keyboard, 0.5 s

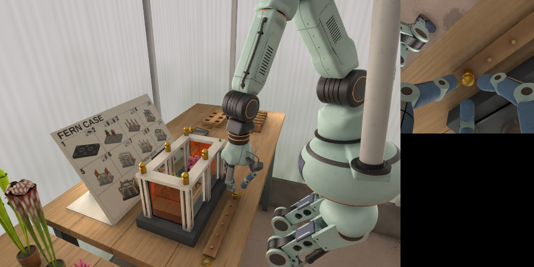R 100 439 578, 0 100 0, -100 0 6, 28, tips 0 -22 147, 19 11 146, -19 11 147. Base. Camera 504, -1 42 91, 100 2 0

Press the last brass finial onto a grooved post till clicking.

> f28 q1
